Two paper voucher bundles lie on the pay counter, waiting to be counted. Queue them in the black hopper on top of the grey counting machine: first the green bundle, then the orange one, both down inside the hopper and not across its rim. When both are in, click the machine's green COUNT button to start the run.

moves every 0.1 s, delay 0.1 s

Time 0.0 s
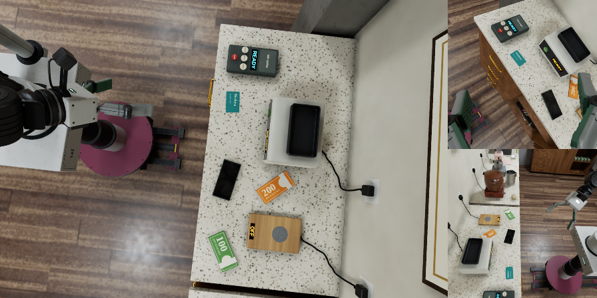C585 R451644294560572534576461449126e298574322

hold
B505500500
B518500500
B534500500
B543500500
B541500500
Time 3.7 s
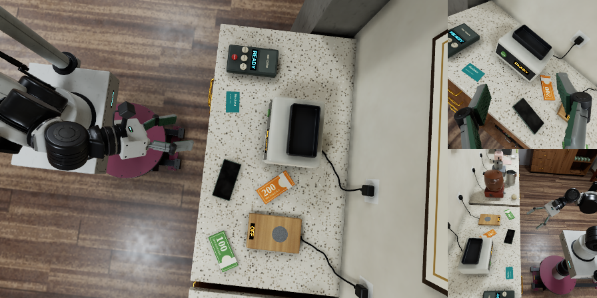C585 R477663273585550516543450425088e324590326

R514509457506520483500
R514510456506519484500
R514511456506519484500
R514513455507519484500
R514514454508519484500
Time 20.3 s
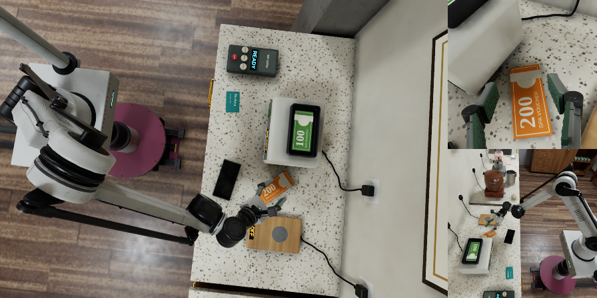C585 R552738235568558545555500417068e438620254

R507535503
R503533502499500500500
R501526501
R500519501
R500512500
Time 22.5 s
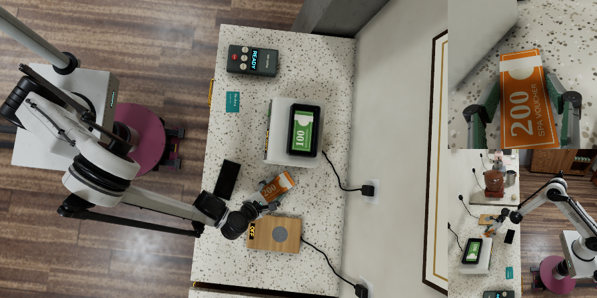C585 R554750236568559545555500417063e443627251

R497456496500497500500
R496447494500493500500
R496439495501489500500
R498434498501486499500
R501433506501483499500
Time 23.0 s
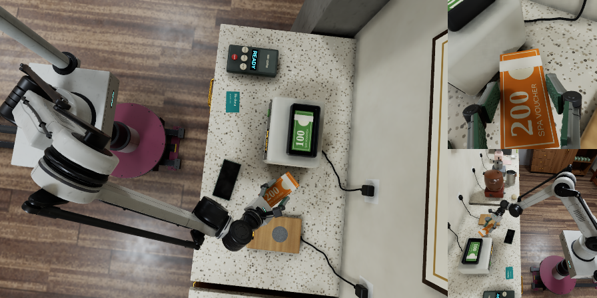C585 R553729234562559551564500423063e435617254

R506435516501480499500
R512445528501478500500
R517459539501477500500
R521474548501476499500
R524487553501476499500
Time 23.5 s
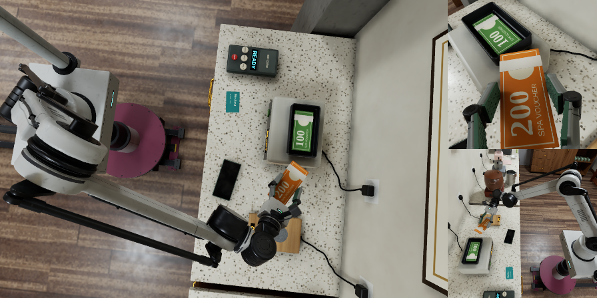C585 R558709245545559567583500445063e435614259

R524495554500476499500
R524500553500476500500
R523502551500477500500
R521503547501479500500
R518503541501482500500
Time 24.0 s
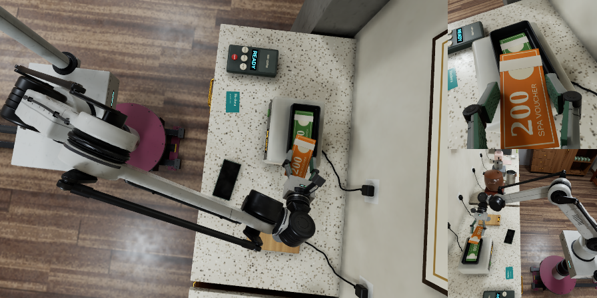C585 R567708266521559578597500474063e447624264

R514502534501485500500
R511501525500489500500
hold
R503500506500497500500
hold
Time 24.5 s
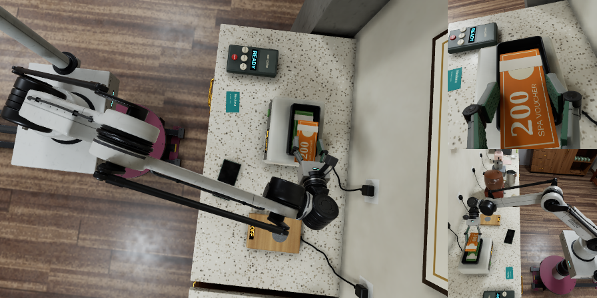C585 R572709275509558581599500489063e454631267

hold
R500500500
hold
R500501505
R501502514
R502505523
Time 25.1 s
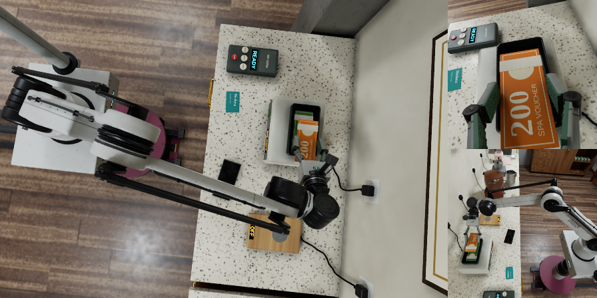C585 R572709277509558581599500489063e454631268

R503508528
R503512527
R502517521
R501520512499500500500
R500520506
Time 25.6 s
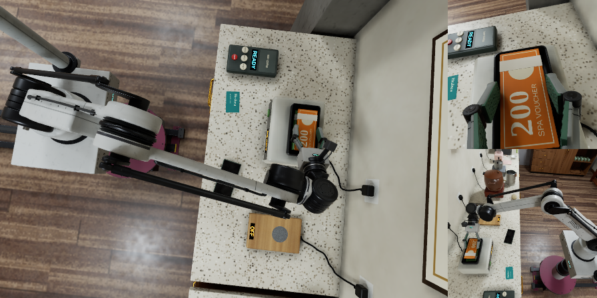C585 R573714286509559581599500489063e455632271

R500518502
R500515501
R500511500
hold
hold
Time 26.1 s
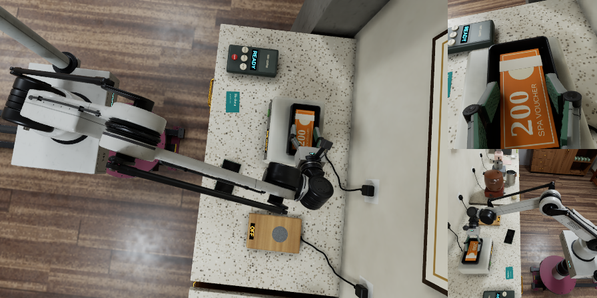C585 R573720286509559580599500489063e457634271

hold
hold
R500500500500500500514
R500500500500500500505
hold
hold
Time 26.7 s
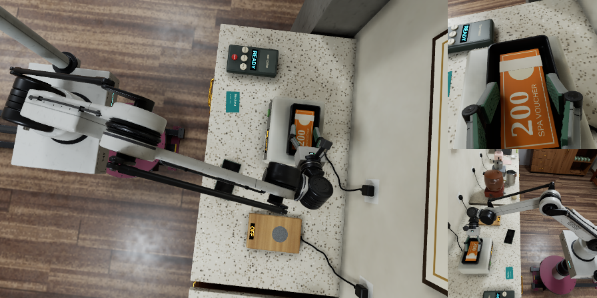C585 R573720287509559580599500489066e457634271

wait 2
R500496500
R500492500
R500485500
R499478500
R493472503500502500500
R486475506500505500500
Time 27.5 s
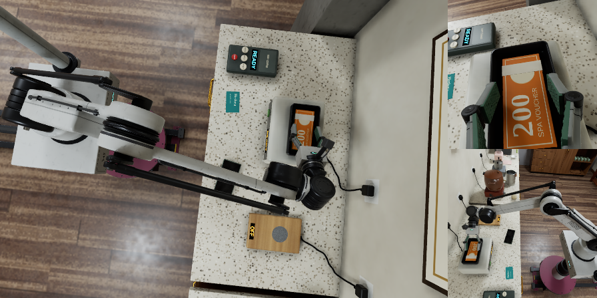C585 R572714287509559580599500488069e455631272

R480482510500511500500
R475488513499516500500
R472494514499520500500
R470497515499523500500
R470499514499524500500
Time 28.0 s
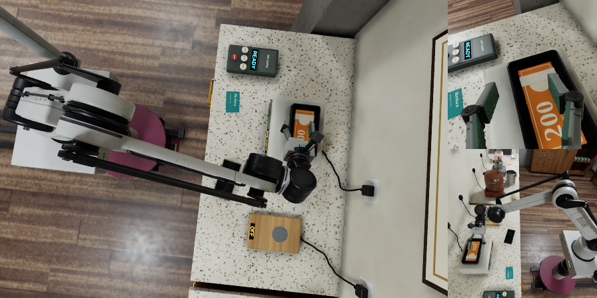C585 R563710292526560576595500468069e442613277

R469501515499524500500
R467503515499524500500
R466504515499525501500
R466506515499525501500
R465508515499525501500
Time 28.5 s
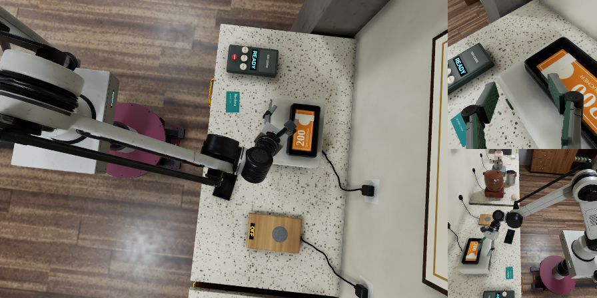C585 R550711298549561562578500438069e426599284

R465511516499524501500
R464513516499524501500
R465517516498524501500
R465521515498525501500
R467526514499525502500
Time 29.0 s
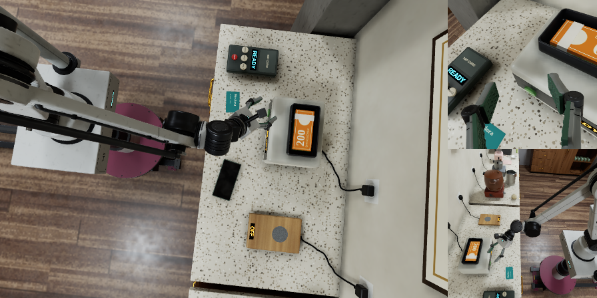C585 R536717304566562541553500415069e415591292

R470530513499524502500
R476533510499522501500
R483533507499520501500
R489530504499517501500
R494524502500514501500
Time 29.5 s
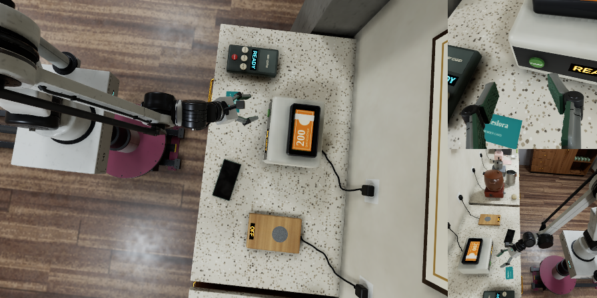C585 R527729308575564519525500403069e419593298

R497516501500510501500
hold
hold
hold
hold
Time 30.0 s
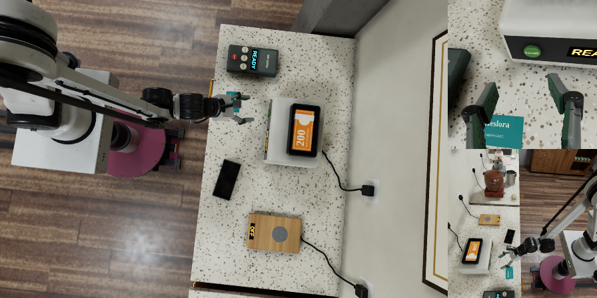C585 R526733308576564513517500401069e422595300

hold
R503506499500500500460
R507512499500500500460
R513517498500500500460
R517518498500500500460
R521515497500500500460
